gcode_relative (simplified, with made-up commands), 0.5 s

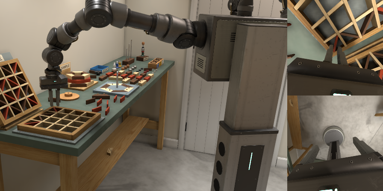R 367 -120 303, 0 0 -100, 0 -100 0, 110. L 105 810 58, 0 0 -100, -27 96 0, 15. Base. Camera -1171 665 505, 93 -18 -30, -18 -98 5

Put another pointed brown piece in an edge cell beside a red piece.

T2 G91 G1 X59.9 Y7.2 Z6.5 A0.1 B0.0 C-40.1 S18.4
